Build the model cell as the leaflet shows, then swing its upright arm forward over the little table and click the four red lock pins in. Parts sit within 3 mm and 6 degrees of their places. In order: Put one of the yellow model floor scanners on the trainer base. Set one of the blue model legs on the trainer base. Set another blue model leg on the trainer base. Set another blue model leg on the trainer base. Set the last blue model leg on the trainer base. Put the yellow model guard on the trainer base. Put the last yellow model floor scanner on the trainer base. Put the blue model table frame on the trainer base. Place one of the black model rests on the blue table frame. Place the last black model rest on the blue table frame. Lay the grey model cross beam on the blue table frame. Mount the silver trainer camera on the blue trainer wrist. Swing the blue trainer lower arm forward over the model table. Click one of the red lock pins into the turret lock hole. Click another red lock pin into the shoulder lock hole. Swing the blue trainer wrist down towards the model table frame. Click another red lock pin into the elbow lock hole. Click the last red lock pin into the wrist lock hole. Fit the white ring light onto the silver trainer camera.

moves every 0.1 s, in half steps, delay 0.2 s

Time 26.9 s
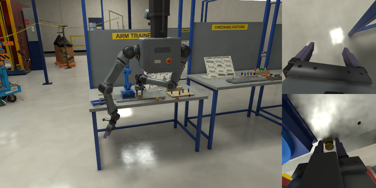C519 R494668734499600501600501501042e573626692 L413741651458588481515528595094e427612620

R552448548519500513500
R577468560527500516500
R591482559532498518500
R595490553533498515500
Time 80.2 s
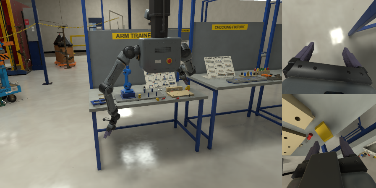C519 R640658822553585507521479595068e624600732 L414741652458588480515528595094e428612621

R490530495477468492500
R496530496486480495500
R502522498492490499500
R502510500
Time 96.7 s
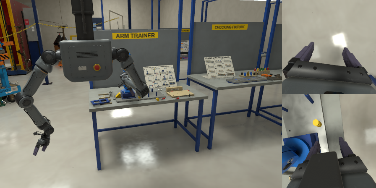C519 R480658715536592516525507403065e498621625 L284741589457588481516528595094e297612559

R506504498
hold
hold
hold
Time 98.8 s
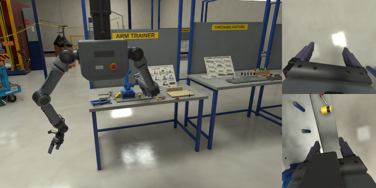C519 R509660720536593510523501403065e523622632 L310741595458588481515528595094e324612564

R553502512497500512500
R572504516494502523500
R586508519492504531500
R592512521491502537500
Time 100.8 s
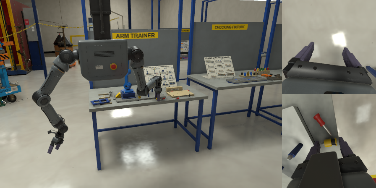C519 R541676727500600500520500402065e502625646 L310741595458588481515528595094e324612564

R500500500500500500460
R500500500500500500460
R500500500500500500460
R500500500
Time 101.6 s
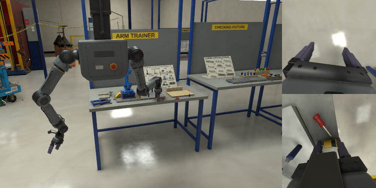C519 R541677727500600500520500402049e502625646 L310741595458588481515528595094e324612564

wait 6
R500490500
R500480500
R498470500
R492464499
R475480492
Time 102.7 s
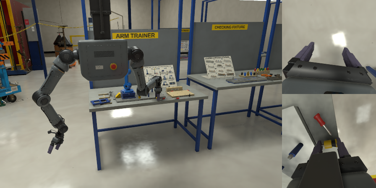C519 R541674727500600500520500402049e502625645 L310741595458588481515528595094e324612564

R463502489498498500500
R471514492
R488516497
R498510500
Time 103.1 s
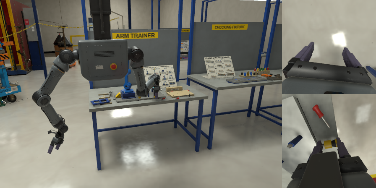C519 R535672726500600500521500402049e501626643 L310741595458588480515528595094e324612564

hold
hold
hold
R500504500
R500510500
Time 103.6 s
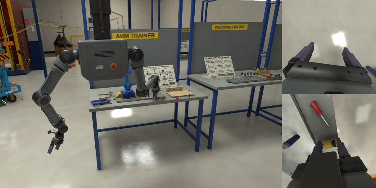C519 R534673725500600500521500402049e501626642 L310741595458588481515528595094e324612564

R500514500
R502514500
R502512500
R500510500
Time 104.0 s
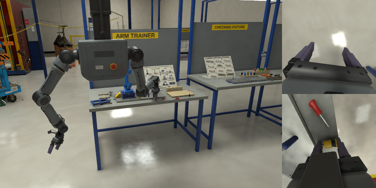C519 R535676725500600500521500402049e500626642 L310741595458588481515528595094e324612564

hold
R500502500
hold
hold
R500502500500500500517
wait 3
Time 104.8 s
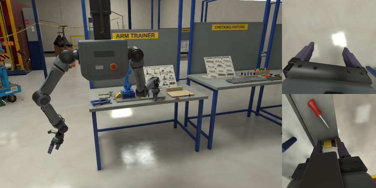C519 R535677725500600500521500402049e500626642 L310741595458588481515528595094e324612564

hold
hold
R500492500
R500480500
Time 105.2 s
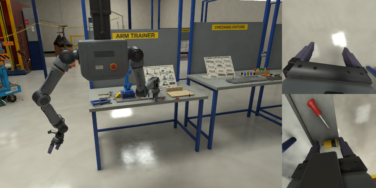C519 R535678725500600500521500402066e500626642 L310741595458588481515528595094e324612564

R504462494
R511440483498502498500
R525446460496504496500
R541480433494506496500
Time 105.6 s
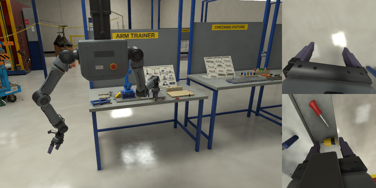C519 R535671724500600500521500402066e502626641 L310741595458588481515528595094e324612564

R549516414490510495500
R549538410487512493500
R547548414489512491500
R545554416489512489500
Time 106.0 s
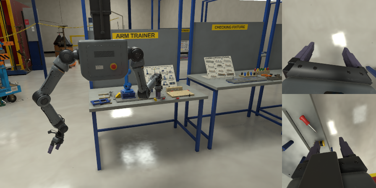C519 R543668712503600495516495401066e505627633 L310741595458588481515528595094e324612564

R543560416489512489500
R542564418489512489500
R538564421489512489528
R538564423489512489500
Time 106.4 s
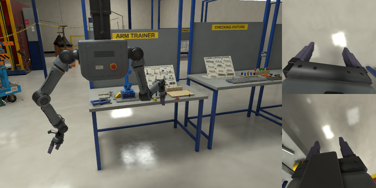C519 R554681691511598485504485401066e508628617 L310741595458588481515528595094e324612564

R538568425489510489500
R536568425491510489500
R532566429493508491500
R529564435493506493500 L500500500
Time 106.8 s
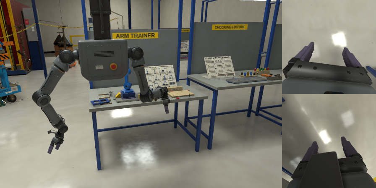C519 R562694676517596477495477403087e510627611 L310741595458588481515528595094e324612564

R522552450496504494500
R514534469
R507518483500502498500
hold
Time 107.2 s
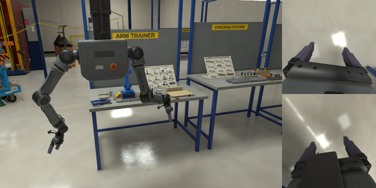C519 R568709661521593471489473404094e509627607 L310741595458588481515528595094e324612564

hold
hold
B500499500
B501494500
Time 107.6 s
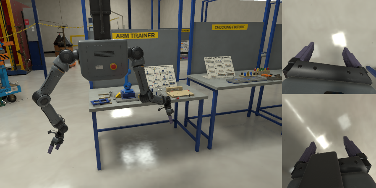C519 R569710660521593471488473404094e509627607 L310741595458588481515528595094e324612564

B503486500
B504478500
B506472500
B507465500
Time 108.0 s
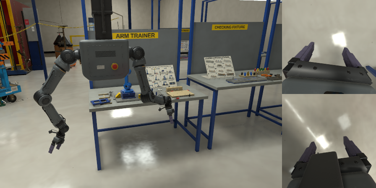C519 R573710662521593471488473404094e514627610 L315741597458588481515528595094e329612567

B508459500
B509453500
B510448500
B511444500
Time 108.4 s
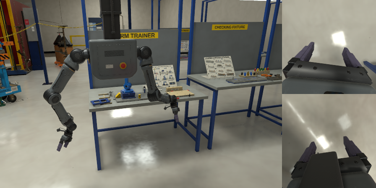C519 R590710670521593471488473404094e530627618 L331741605458588481515528595094e345612575

B511440500
B512436500
B513433500
B513432500
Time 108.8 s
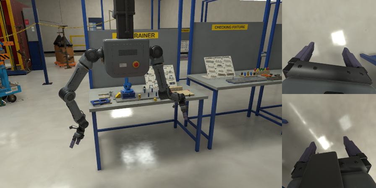C519 R610710681521593471488473404094e548626626 L352741615458588481515528595094e362612583

B513431500
B514431500
B514431500
B513432500
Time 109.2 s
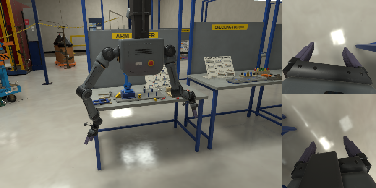C519 R642710696521593471488473404094e582627643 L383741631458588481515528595094e397612600

B513434501
B512437501
B511440500
B511444500
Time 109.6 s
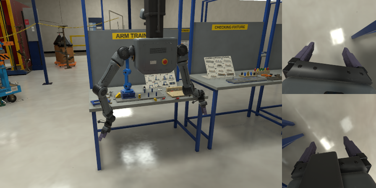C519 R666710708521593471488473404094e603627653 L407741642458589480515528595094e417612610

B510449500
B509454500
B508460500
B506466500
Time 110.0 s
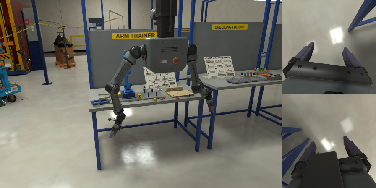C519 R688710719521593471488473404094e625627665 L429741653458589481515528595094e440612621

B505473500
B504480500
B503487500
B501494500
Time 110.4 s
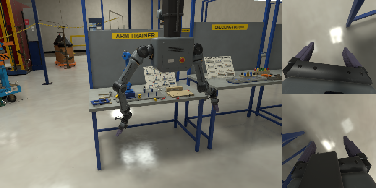C519 R701710725521593471488473404094e641627672 L443741660458589480515528595094e456612629

hold
hold
L508492503502498500460
L523482512504496500460
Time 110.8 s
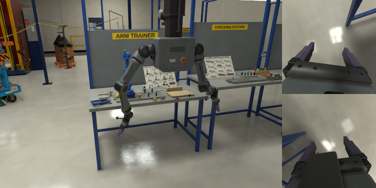C519 R702710726521593471488473404094e643627673 L444741660458588480515528595094e457612630

L540468521510490501460
L554456528520484502500
L567446535530474502461
L573440538536468501500
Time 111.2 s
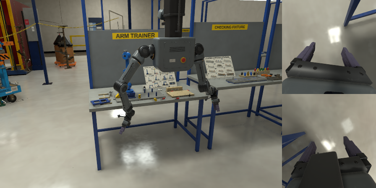C519 R702710726521593471488473404094e643627673 L452734665458590485508520598073e456610626

L576438542538464499500
L573440540540462497500
L571442540542460495500
L569444537542460493500
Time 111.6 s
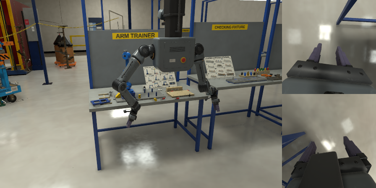C519 R702710726521593471488473404094e643627673 L468721674461592500482492598048e454606621

L565448537541462491500
L563448537539462489500e517510493
L563448537539460485500
L563450535539460483500
